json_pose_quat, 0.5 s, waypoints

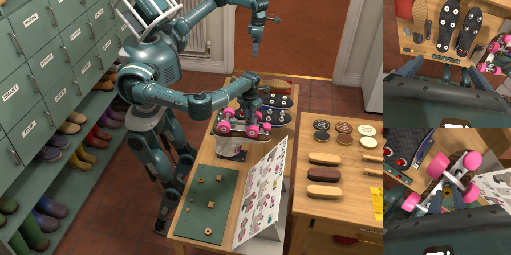R 486 -70 243, 0 0 -100, 80 -60 0, 25. L 472 223 435, 0 0 -100, 0 -100 0, 110. Base. Camera 624 -1265 1257, -24 71 -66, 96 27 -7
{"right": {"position": [0.486, -0.070, 0.243], "rotation": [0.001, 0.895, 0.447, 0.000], "gripper": 0.025}, "left": {"position": [0.472, 0.223, 0.435], "rotation": [0.000, 1.000, 0.000, 0.000], "gripper": 0.110}, "base": [0.000, 0.000, 0.000]}

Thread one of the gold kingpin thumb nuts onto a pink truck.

{"right": {"position": [0.486, -0.070, 0.241], "rotation": [0.001, 1.000, 0.000, 0.000], "gripper": 0.000}}
